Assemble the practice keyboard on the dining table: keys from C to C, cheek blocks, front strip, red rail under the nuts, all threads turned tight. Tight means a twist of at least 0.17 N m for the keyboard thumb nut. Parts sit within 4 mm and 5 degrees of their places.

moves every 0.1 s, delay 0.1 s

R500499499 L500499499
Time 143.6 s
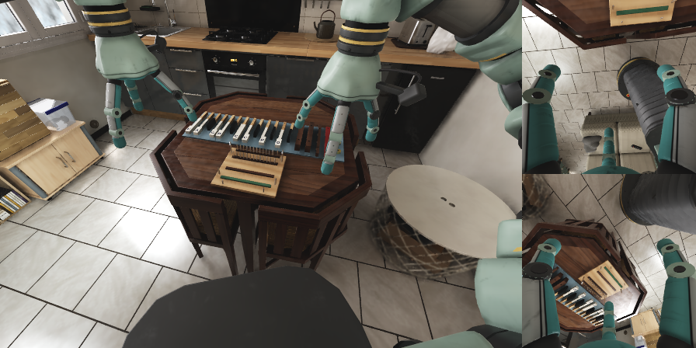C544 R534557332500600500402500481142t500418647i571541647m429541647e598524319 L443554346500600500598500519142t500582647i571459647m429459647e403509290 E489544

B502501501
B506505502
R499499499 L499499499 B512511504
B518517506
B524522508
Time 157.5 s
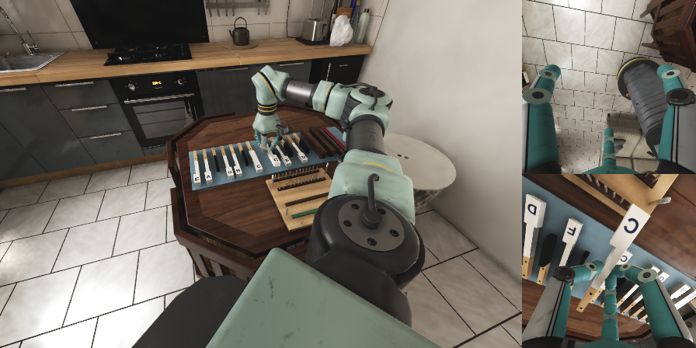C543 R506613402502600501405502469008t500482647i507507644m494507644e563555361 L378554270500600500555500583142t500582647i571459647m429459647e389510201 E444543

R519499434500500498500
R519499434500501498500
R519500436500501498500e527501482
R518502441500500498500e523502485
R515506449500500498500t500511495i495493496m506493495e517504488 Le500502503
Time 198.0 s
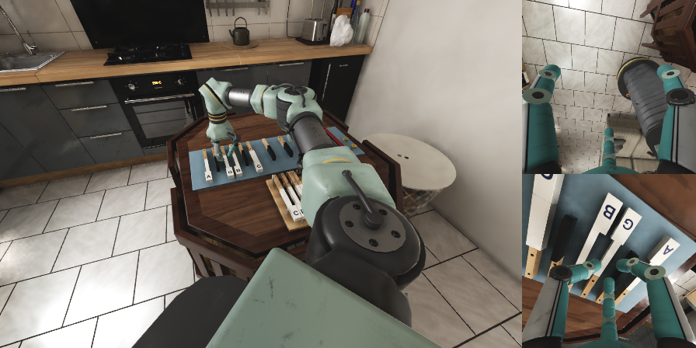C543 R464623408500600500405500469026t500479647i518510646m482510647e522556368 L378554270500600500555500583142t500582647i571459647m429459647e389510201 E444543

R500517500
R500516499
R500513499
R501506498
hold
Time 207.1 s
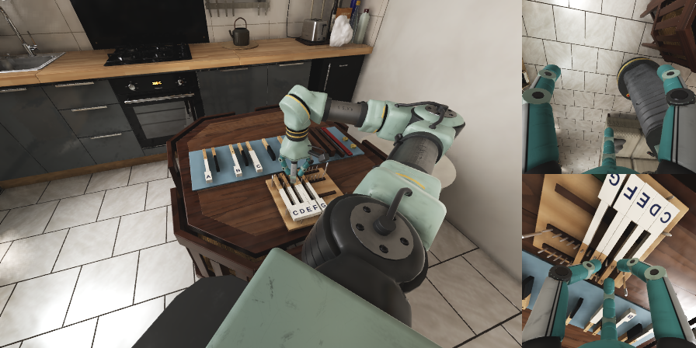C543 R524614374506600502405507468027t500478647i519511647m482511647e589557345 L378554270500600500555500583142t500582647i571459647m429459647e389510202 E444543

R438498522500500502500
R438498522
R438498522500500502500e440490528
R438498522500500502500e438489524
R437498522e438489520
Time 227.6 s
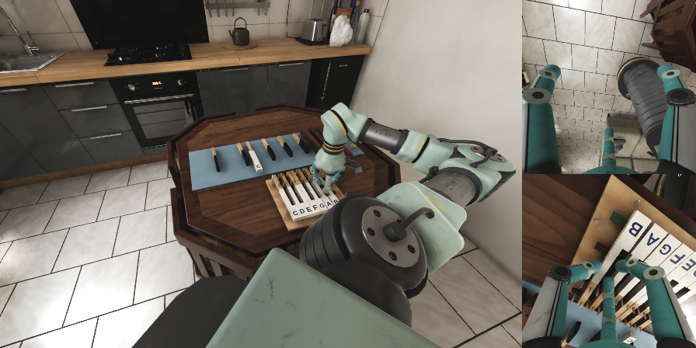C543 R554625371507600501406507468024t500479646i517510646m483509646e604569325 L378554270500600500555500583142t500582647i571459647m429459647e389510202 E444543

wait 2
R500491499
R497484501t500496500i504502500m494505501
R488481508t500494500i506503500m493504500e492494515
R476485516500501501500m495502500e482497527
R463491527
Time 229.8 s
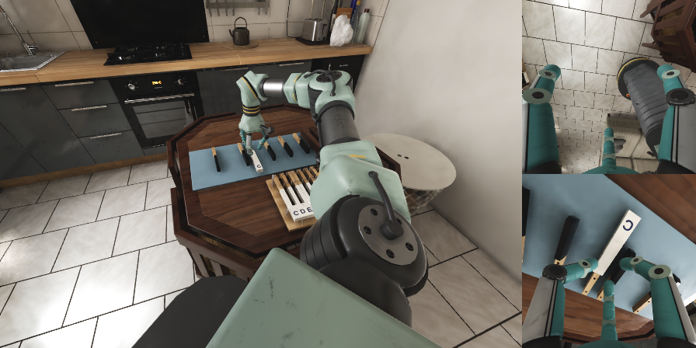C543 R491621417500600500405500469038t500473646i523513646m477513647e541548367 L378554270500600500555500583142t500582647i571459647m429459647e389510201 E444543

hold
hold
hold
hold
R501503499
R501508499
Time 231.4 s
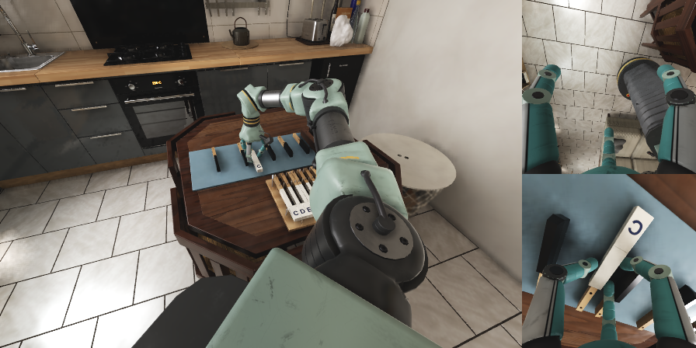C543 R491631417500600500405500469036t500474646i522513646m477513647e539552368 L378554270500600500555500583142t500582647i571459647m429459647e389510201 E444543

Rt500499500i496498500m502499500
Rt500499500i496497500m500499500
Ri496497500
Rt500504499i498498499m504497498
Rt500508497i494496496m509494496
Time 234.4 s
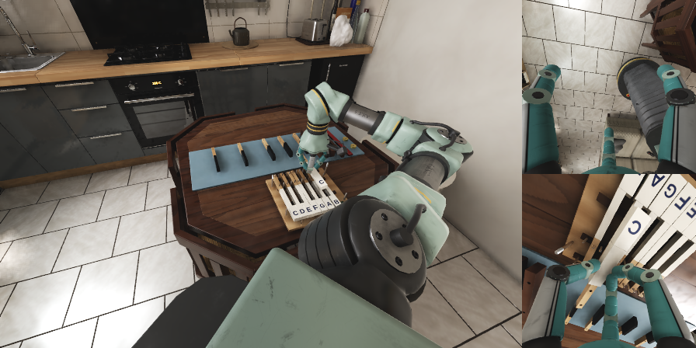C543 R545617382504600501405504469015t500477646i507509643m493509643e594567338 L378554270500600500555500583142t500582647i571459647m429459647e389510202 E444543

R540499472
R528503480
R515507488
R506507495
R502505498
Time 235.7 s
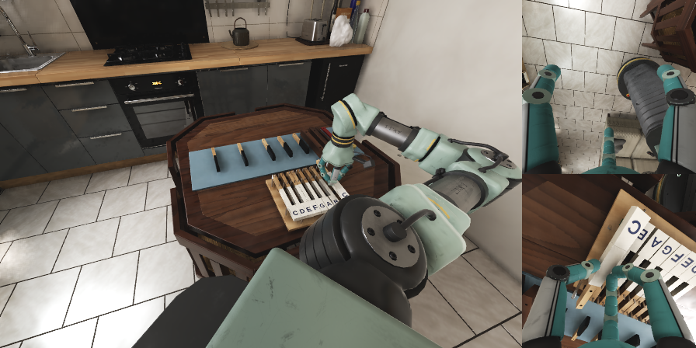C543 R559620373506600501405506470015t500477646i507509643m493509643e605569323 L378554270500600500555500583142t500582647i571459647m429459647e389510202 E444543

R500493499
R501493499500499503500
R501494499498499508500
R502496500496499513500
R503497500495499516500
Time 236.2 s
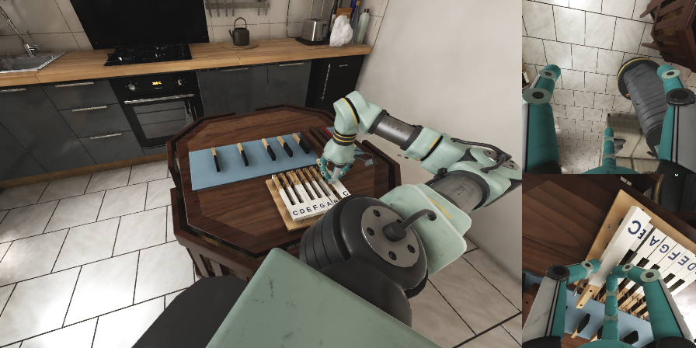C543 R559618373502600500405502469015t500477646i507509643m493509643e606569322 L378554270500600500555500583142t500582647i571459647m429459647e389510202 E444543

R503498500495499515500
R503498500496499513500
hold
R501499498
R500499498
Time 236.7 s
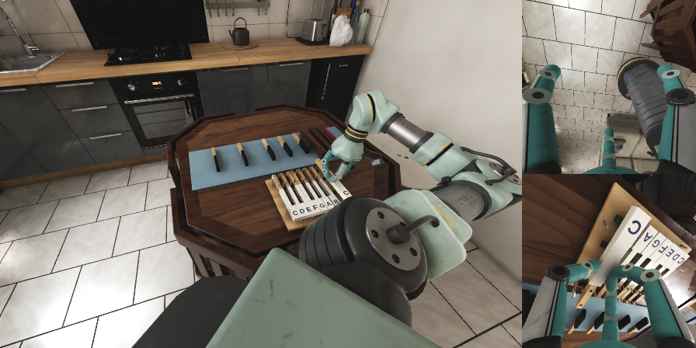C543 R559618373481598493407480469015t500477646i507509643m493509643e607573318 L378554270500600500555500583142t500582647i571459647m429459647e389510202 E444543

hold
hold
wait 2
R501500499500500501500
R501501499
R501503499
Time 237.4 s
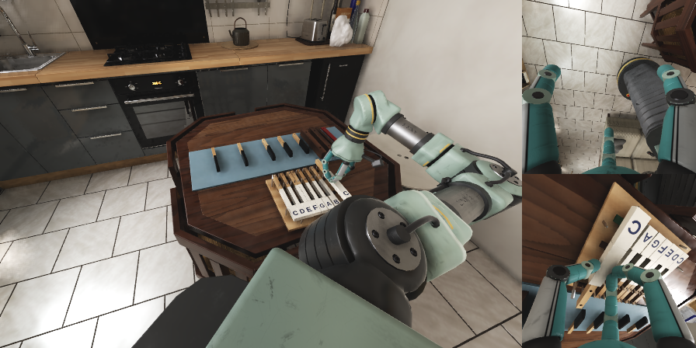C543 R560618373481598493407479469015t500477646i507509643m493509643e607573318 L378554270500600500555500583142t500582647i571459647m429459647e389510202 E444543

R500504499
R501506499
R501506499501499500500
R501506499
R500506498
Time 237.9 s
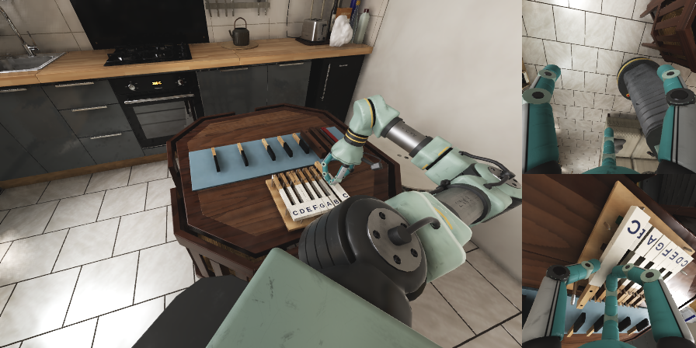C543 R560621373480598493408479468015t500477646i507509643m493509643e607574317 L378554270500600500555500583142t500582647i571459647m429459647e389510202 E444543

R500505498
R500504498500501500500
R500503499
R500502499t500511496i497495497m503495497
Rt500507497i501497499m499497499
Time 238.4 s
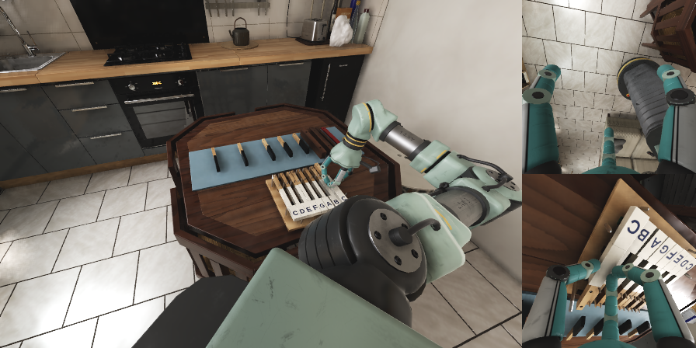C543 R560624373480598493407479468015t500477646i508509643m493509643e607576317 L378554270500600500555500583142t500582647i571459647m429459647e389510202 E444543

R499499498t500501499i509502502m491502502
Rt500496501i514505504m485505504
Rt500495501i514504504m485505504
Ri510502502m489503502
Ri505500500m495500500
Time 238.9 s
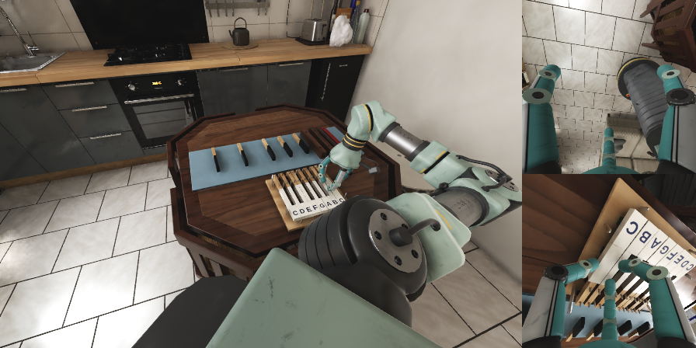C543 R559624373480598493407479469035t500474647i521514646m479514647e607576317 L378554270500600500555500583142t500582647i571459647m429459647e389510202 E444543

Ri502500500m499499500
hold
R500497499
hold
hold
hold
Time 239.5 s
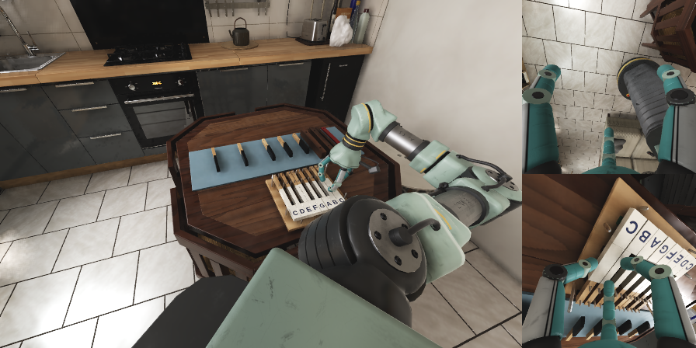C543 R559624373480598493407479468039t500473647i524514647m477513647e607576317 L378554270500600500555500583142t500582647i571459647m429459647e389510202 E444543

R499490499
R495483501t500504500i496498500m504498500
R484478508t500505500m505497500
R471481515501500498500t500505500i496498500e485493530
R458487523501499497500t500502499i497498499m503498499e475494543
R449493528501499496500t500506498i493496497m507496497
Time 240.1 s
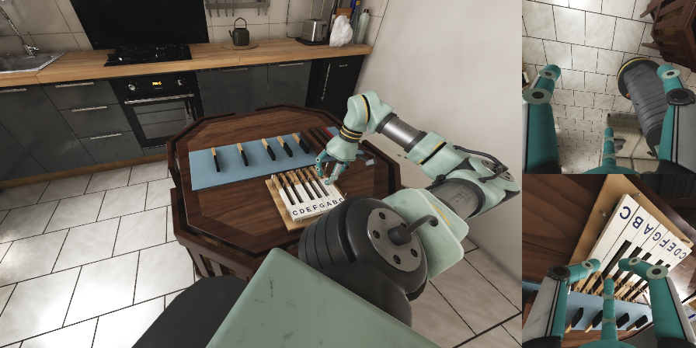C543 R554618376481598494407480468030t500477647i521512647m481511647e605573322 L378554270500600500555500583142t500582647i571459647m429459647e389510202 E444543

R445497531501500496500t500502499i498499499m503499499
R444497531502500496500t500505499i495497498m506497498
R444498531502500496500t500498502i502501502m497502502
R444497530502500497500
R445497531502500497500t500497501
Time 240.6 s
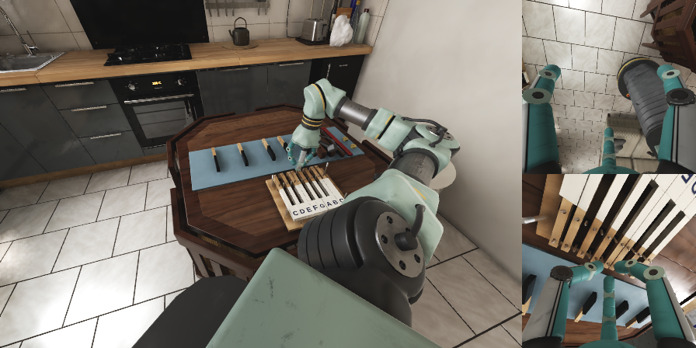C543 R530617389488599495406487467019t500482646i516509645m486508645e589566344 L378554270500600500555500583142t500582647i571459647m429459647e389510202 E444543

R445497531502500497500
R445498531502500496500
R444498530502500496500m499500500
R444498530502500496500
R445498530502499497500
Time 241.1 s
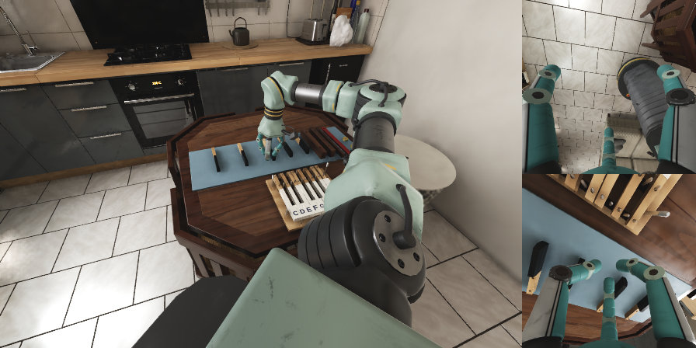C543 R505616404494600497406494467026t500479647i518510647m482510647e563550361 L378554270500600500555500583142t500582647i571459647m429459647e389510202 E444543

R448498528502499497500
R455499524502499497500
R469503516502500498500
R483507508
R494506502
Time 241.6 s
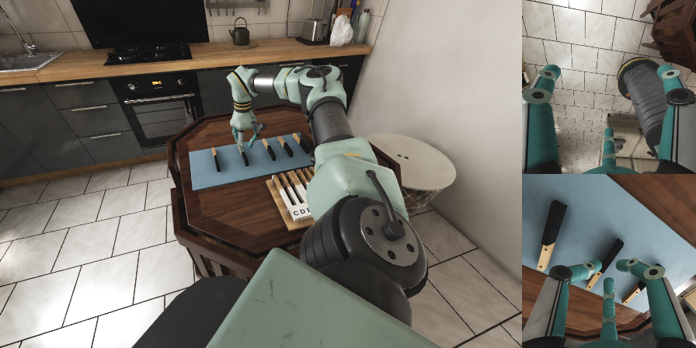C543 R483617416500600499406499466026t500479647i518510647m482510647e534545368 L378554270500600500555500583142t500582647i571459647m429459647e389510201 E444543

R499503500
hold
hold
hold
hold
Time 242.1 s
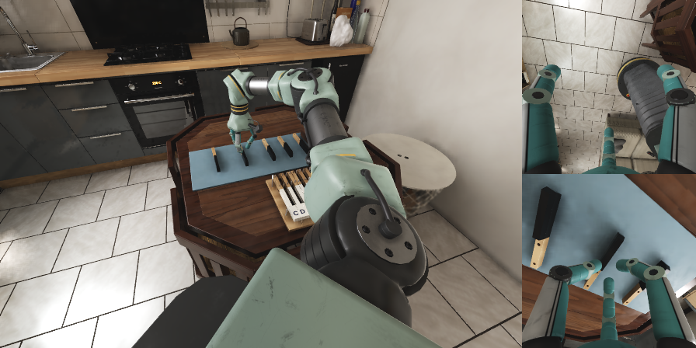C543 R481619417500600500406499466026t500479647i518510647m482510647e531547368 L378554270500600500555500583142t500582647i571459647m429459647e389510201 E444543

hold
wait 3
R501498497
hold
hold
hold
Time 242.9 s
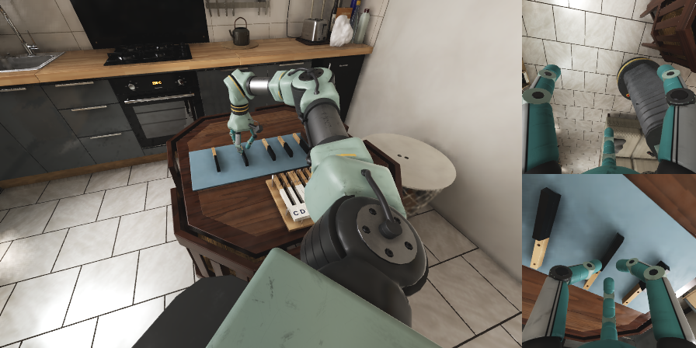C543 R481619417499600500406499466026t500479647i518510647m482510647e532547368 L378554270500600500555500583142t500582647i571459647m429459647e389510201 E444543

R500502499500501500500
R499507499500502500500
R499514499
R500518499501502499500
R501517499
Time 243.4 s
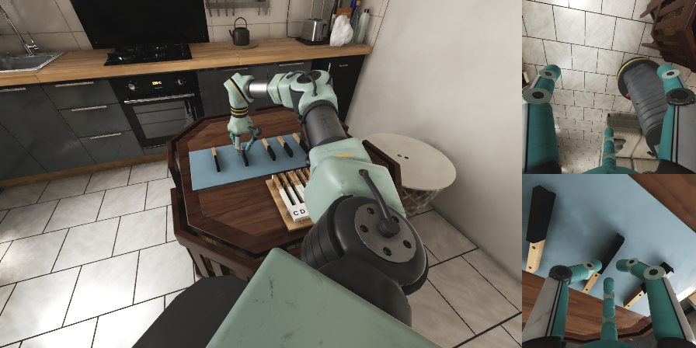C543 R481623417500600500405499468026t500479647i518510647m482510647e531548368 L378554270500600500555500583142t500582647i571459647m429459647e389510201 E444543

R501513499
R500507499
hold
hold
Rt500504500i496498500m504498500
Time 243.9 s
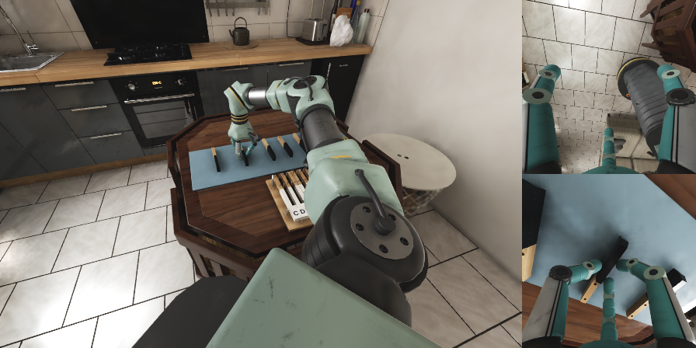C543 R481628417500600500405500469026t500479647i518510647m482510647e529551368 L378554270500600500555500583142t500582647i571459647m429459647e389510201 E444543

Rt500505500m505497500
Rt500505500i495497500m505497500
Rt500505500i495497500m505497500
Rt500500499i495497500m501499500
Rt500500499i495496499
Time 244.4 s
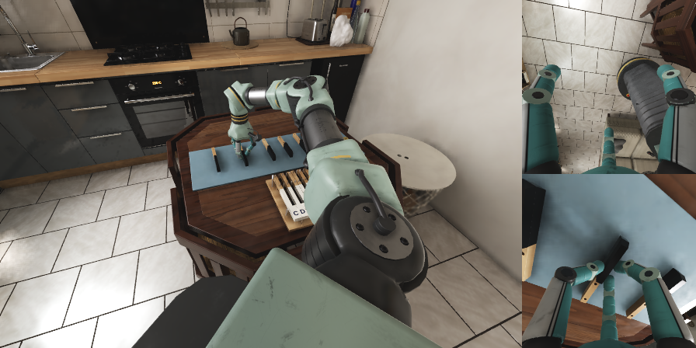C543 R481628417500600500405500469016t500483647i513508647m487508648e529551368 L378554270500600500555500583142t500582647i571459647m429459647e389510201 E444543

Ri494496499m500500499
Ri498498499m503498499
Rt500506498i495496497m508496497
Rt500510496i491494494m512493494
Rt500512495i490493493m511493494
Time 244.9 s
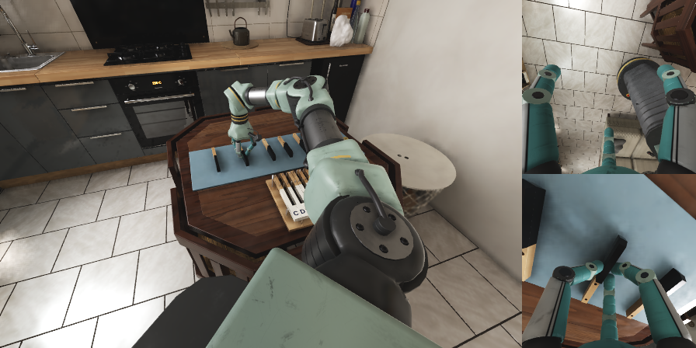C543 R481628417500600500405500469010t500483647i508506646m491507646e530551368 L378554270500600500555500583142t500582647i571459647m429459647e389510201 E444543

Ri492492494m506493496
Ri491492494m508493495
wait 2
R501495498
R501492498
R501486498
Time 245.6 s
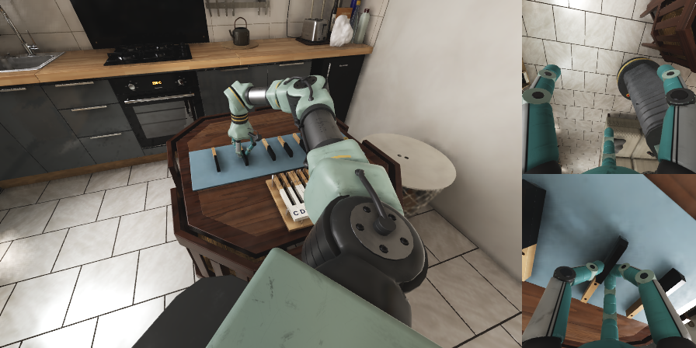C543 R481628417500600500405500469006t500483647i506506645m493506645e530551368 L378554270500600500555500583142t500582647i571459647m429459647e389510201 E444543

R502479497
R507467491e511482498
R514458483
R524461472
R533471462
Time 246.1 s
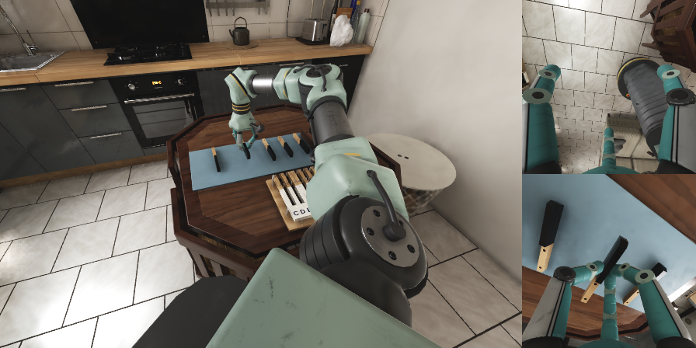C543 R484615414500600501405500469006t500483647i506506645m493506645e535545368 L378554270500600500555500583142t500582647i571459647m429459647e389510201 E444543

R540485456
R542493454
R542498453500501499500
R542498452
R542498452
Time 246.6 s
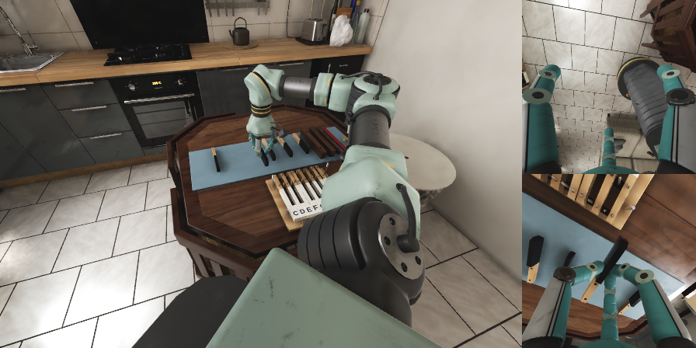C543 R502610395500600501405501470006t500483647i506506645m493506645e562548362 L378554270500600500555500583142t500582647i571459647m429459647e389510201 E444543

R542498452
R542499453500500499500
R542499454
R538503458
R532506465
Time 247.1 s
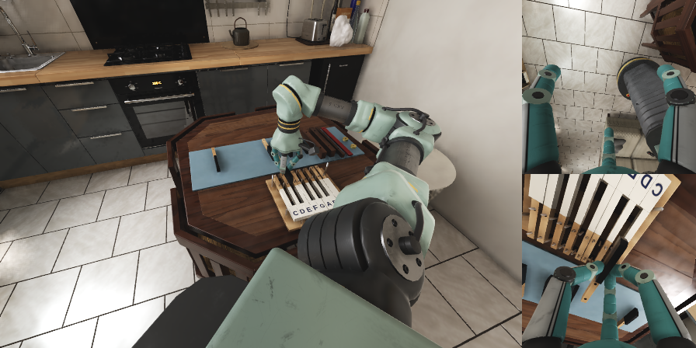C543 R521610374501600502405501470006t500483647i506506645m493506645e583563349 L378554270500600500555500583142t500582647i571459647m429459647e389510202 E444543

R521512477
R511515488
R503513495e501508497
R501508498
R500502499
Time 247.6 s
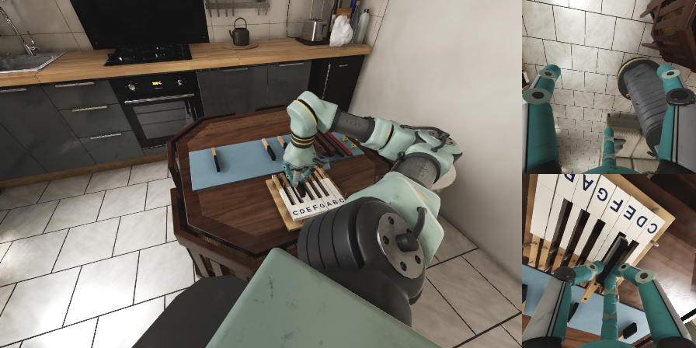C543 R528616366501600502405502470006t500483647i506506645m493506645e592569340 L378554270500600500555500583142t500582647i571459647m429459647e389510202 E444543

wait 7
R500499499
hold
hold
R500498499
hold
hold
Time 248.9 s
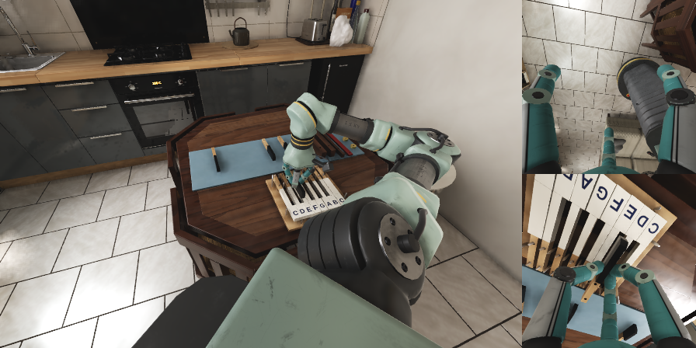C543 R528617367501600501405502470006t500483647i506506645m493506645e592570340 L378554270500600500555500583142t500582647i571459647m429459647e389510202 E444543

R501500498501500499500
R501502498502500499500
R501504498
R500504498
R500505498500501500500
R499505498500502500500
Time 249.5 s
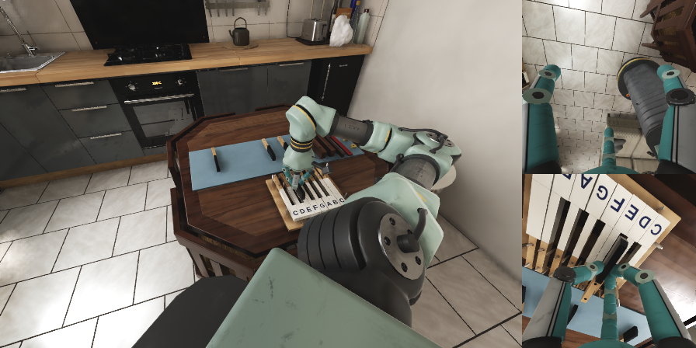C543 R528619366502600503405503470006t500483647i506506645m493506645e592570340 L378554270500600500555500583142t500582647i571459647m429459647e389510202 E444543

R499507499
R500507499
R500507499e500497501
R501506499t500508497i493494496m506495496e502495500
Rt500503499i498498499m502498499
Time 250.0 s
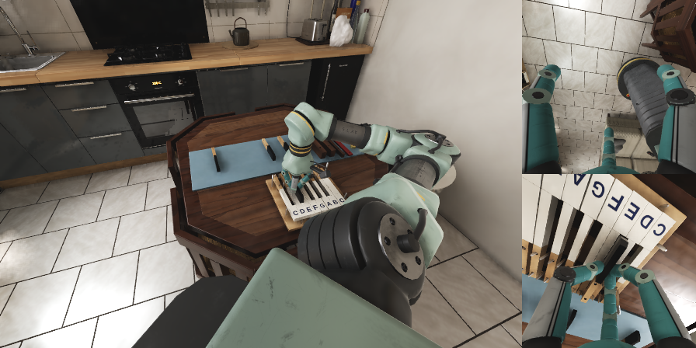C543 R528622366502600503404503471006t500483647i506506645m493506645e592571340 L378554270500600500555500583142t500582647i571459647m429459647e389510202 E444543

R500501499t500499500i501500500m499500500
Rt500498500i502501500m498501500
Rt500497500i503502500m497502500
Rt500497499i503502500m497502500
Rt500498499i505503500m495503500
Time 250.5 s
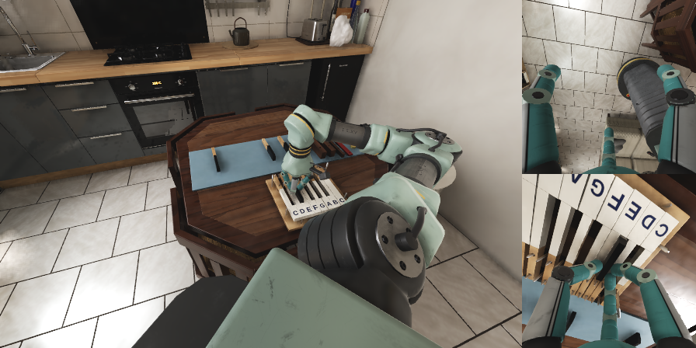C543 R528624366502600503404503471013t500480647i509507646m491507645e592570340 L378554270500600500555500583142t500582647i571459647m429459647e389510202 E444543

Rt500501500i506502501m494502501
Rt500502500i506502501
R500497498m496501501
hold
hold
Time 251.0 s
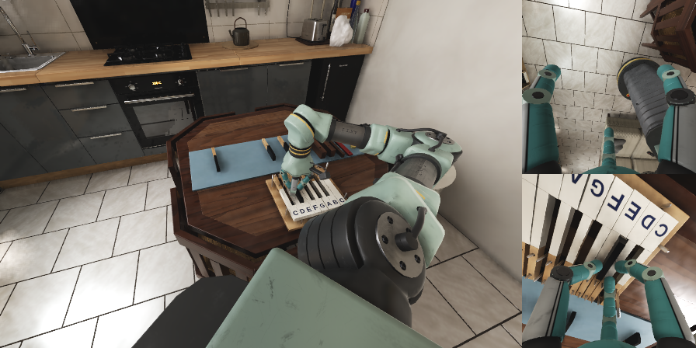C543 R528623366502600503404503471022t500480647i516510647m485510646e592570340 L378554270500600500555500583142t500582647i571459647m429459647e389510202 E444543

R501498499i501500500
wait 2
R500498499
R500497499
R499490499
R497482501t500498500i502500500m498500500
R488474506
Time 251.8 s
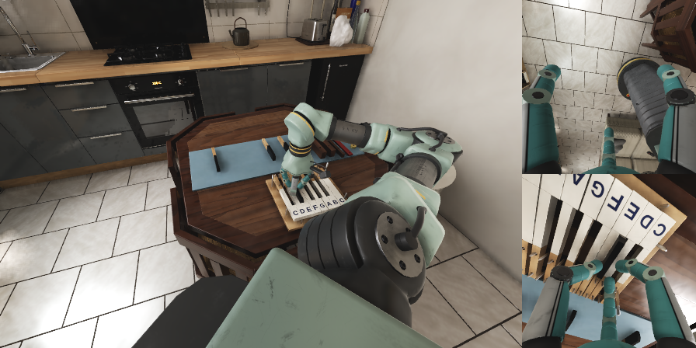C543 R528621366502600503404503472023t500480647i517510647m484510646e592569340 L378554270500600500555500583142t500582647i571459647m429459647e389510202 E444543

R477471513t500499500
R462478521
R452488527499500501500
R446495530
R445497530500499501500
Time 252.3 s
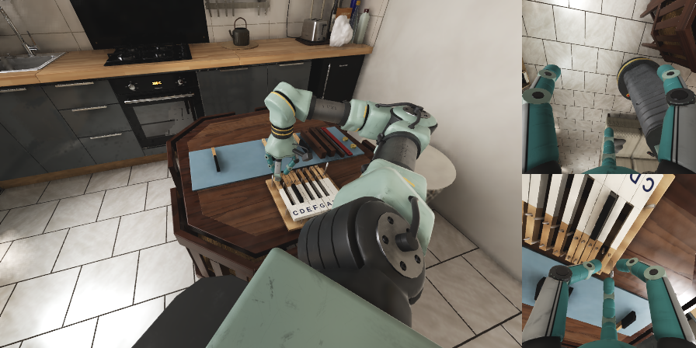C543 R513613375502600502404503471026t500479647i518510647m482510646e581560351 L378554270500600500555500583142t500582647i571459647m429459647e389510202 E444543

R445498530500499501500
R446498530e441469525
R446498531e439472521
R446497531500499501500e437477517
R445498531e436485513
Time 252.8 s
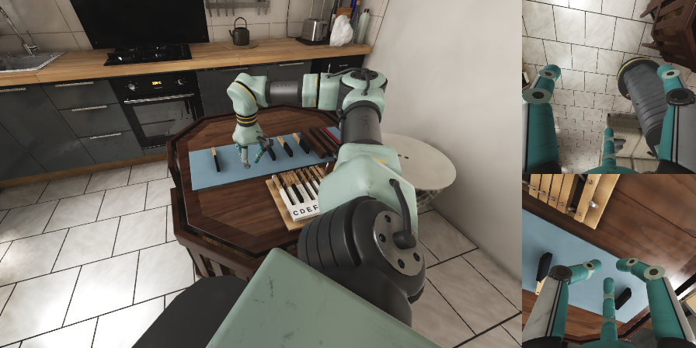C543 R488613389502600501404502471026t500479647i518510647m482510646e556546364 L378554270500600500555500583142t500582647i571459647m429459647e389510202 E444543

R445498530500499502500e434491510
R445498530
R447498530
R452502527
R460507522500499501500
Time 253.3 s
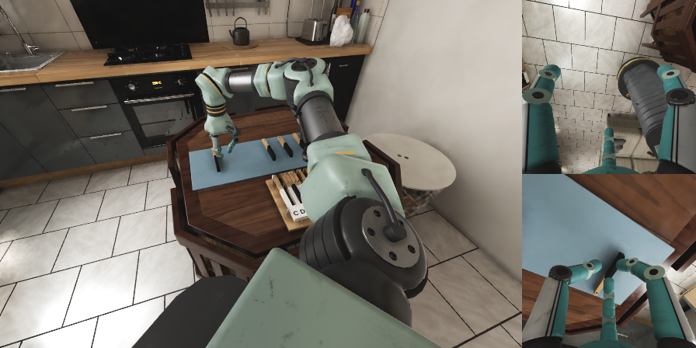C543 R463613403500600500405500470026t500479647i518510647m482510646e526541368 L378554270500600500555500583142t500582647i571459647m429459647e389510201 E444543

R475513514
R488515506
R497511501
R500506499
hold
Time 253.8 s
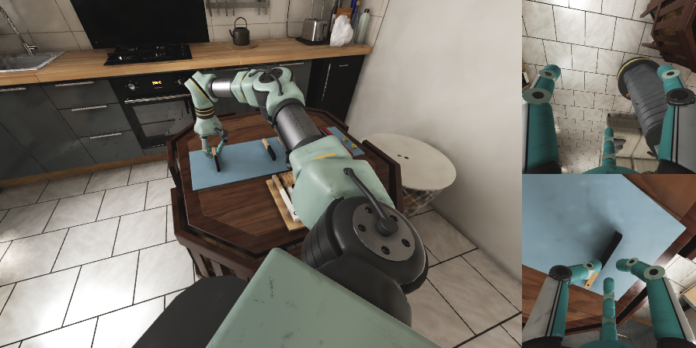C543 R454619408500600500405500469026t500479647i518510647m482510646e510546366 L379554270500600500555500583142t500582647i571459647m429459647e390510201 E444543

hold
hold
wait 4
R501498498
R502498498
hold
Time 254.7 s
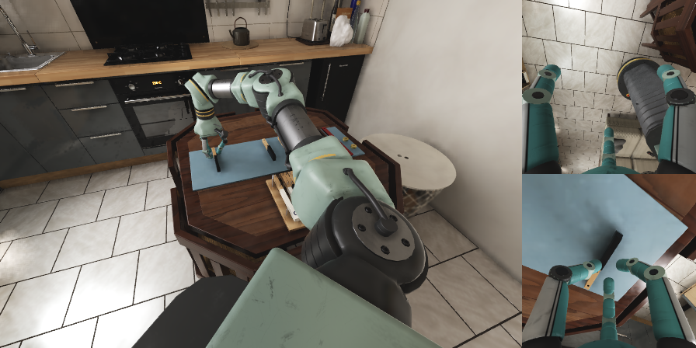C543 R454619408500600500405500469026t500479647i518510647m482510646e510547366 L378554270500600500555500583142t500582647i571459647m429459647e389510201 E444543

hold
hold
R501502498
R501507499
R501514499
R501518499
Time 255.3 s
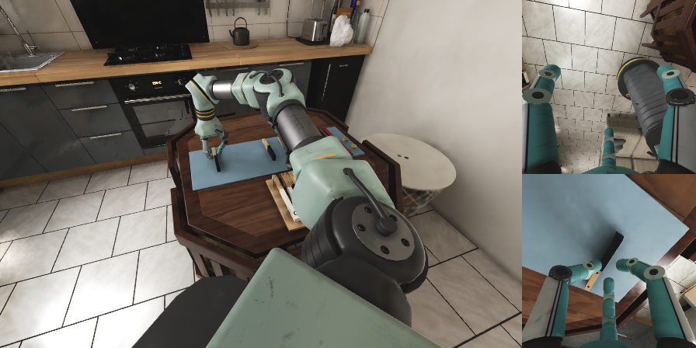C543 R454620408500600500405500469026t500479647i518510647m482510646e510547367 L378554270500600500555500583142t500582647i571459647m429459647e389510201 E444543

R501517499
R501513498
R501506498
hold
R501499498500499499500
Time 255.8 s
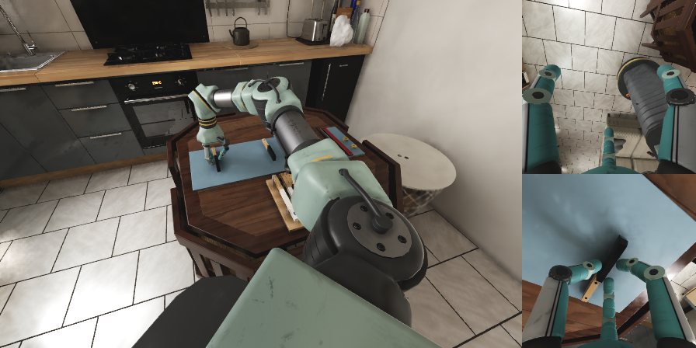C543 R454628408500600500405500469026t500479647i518510647m482510646e509551366 L379554270500600500555500583142t500582647i571459647m429459647e389510201 E444543

Rt500504500i496498500m503499500
Rt500505500i495498500m504498500
R500498499t500505500i495498500
Rt500505500i495497500m504498500
Rt500499500i495497500m504498500
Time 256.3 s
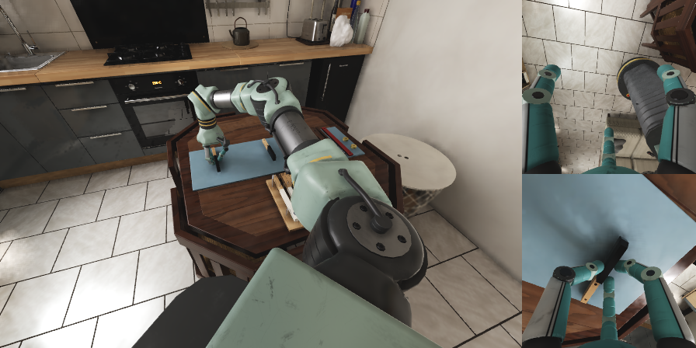C543 R454628409501600500405500468018t500483647i515509647m485509646e509551366 L378554270500600500555500583142t500582647i571459647m429459647e389510201 E444543

Rt500499500i497498500m504497500
Ri500499499m504497500
Rm504497500
Rm505497499
Rm505496499
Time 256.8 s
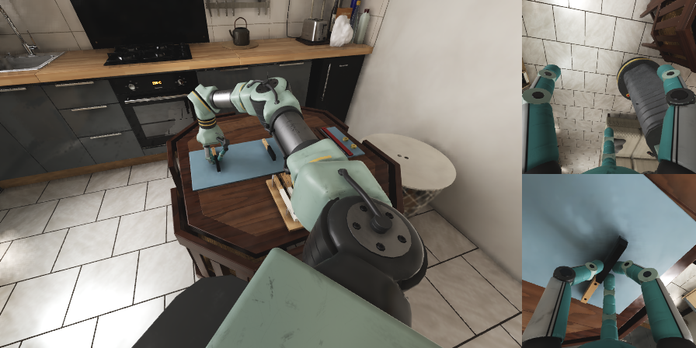C543 R454628409500600500405500468014t500482647i512507647m489507647e509551366 L378554270500600500555500583142t500582647i571459647m429459647e389510201 E444543

Rm505496499
Rm505496499
Rt500505498i496498498m504497497
Rt500509496i492495496m508494494
Rt500512494i488493493m511492491
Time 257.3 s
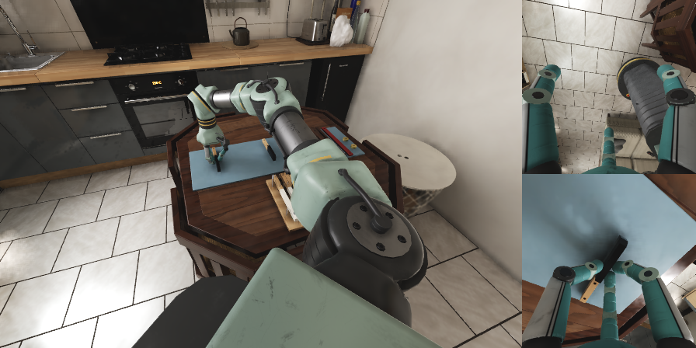C543 R454628409500600500405500468011t500482647i512507646m494506647e508551366 L378554270500600500555500583142t500582647i571459647m429459647e389510201 E444543

hold
Rt500511495
Rm509491494
hold
hold
